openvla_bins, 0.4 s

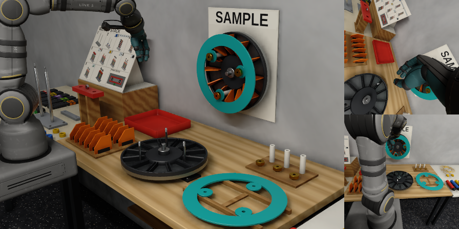R -100 -185 1402, 13 95 28, 28 -31 91, 12, tips 13 28 104, 18 52 105, 3 53 105. Base. Camera 1430, -4 -95 -31

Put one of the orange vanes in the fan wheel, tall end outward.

110 107 194 125 97 113 51 128 128 128 128 128 128 128 128 128 128 128 128
